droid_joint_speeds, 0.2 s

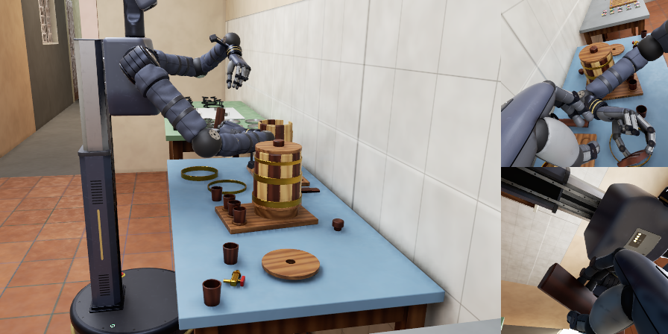R joints 39 27 -58 80 140 -101 -165, 351 -10 197, -30 94 -13, -92 -25 31, 33, tips 16 22 124, 24 69 125, 7 70 125, -10 43 56, -22 42 51. L joints 78 43 -60 115 104 -69 12, 416 30 388, -26 -23 -94, -43 90 -10, 27, tips 15 -26 124, 23 -68 126, 6 -68 125, -10 -40 66, -22 -39 60. Torso joints 733. Base. Camera 117 -1744 559, 20 94 -27, 98 -20 2

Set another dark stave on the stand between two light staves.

[-0.12, -0.25, 0.51, -0.26, 0.31, -0.41, 0.05, 0.81, 0.000, 0.000, 0.000, 0.000, 0.000, 0.000, 0.000, 0.000, 0.000, 0.000, 0.000, 0.000, 0.000, 0.000, 0.000, 0.05, -0.22, -0.09, -0.09, 0.05, -0.16, -0.15, 0.72, 0.000, 0.000, 0.000, 0.000, 0.000, 0.000, 0.000, 0.000, 0.000, 0.000, 0.000, 0.000, 0.000, 0.000, 0.000, -0.003, 0.000, 0.000, 0.00]
